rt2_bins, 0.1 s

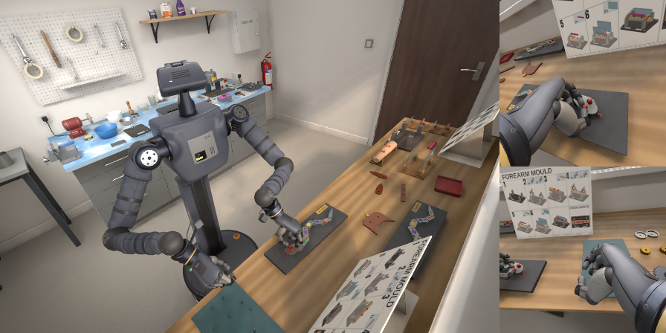R 532 -199 92, 14 65 -75, 98 -21 0, 6, tips 17 32 107, 18 62 108, 7 43 74, -10 40 66, -21 39 60. L 569 48 31, 15 -20 -97, -82 -57 -1, 1, tips 19 -34 107, 19 -56 108, 6 -45 64, -10 -42 57, -21 -41 52. Base. Camera 963 -403 824, -66 50 -56, 65 75 -9

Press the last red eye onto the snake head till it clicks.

0 128 128 128 128 128 128 239 128 128 128 128 128 128 128 128 128 128 128 128 128 128 128 128 128 126 128 128 128 254 128 128 128 128 128 128 128 128 128 128 128 128 128 128 128 128 128 128
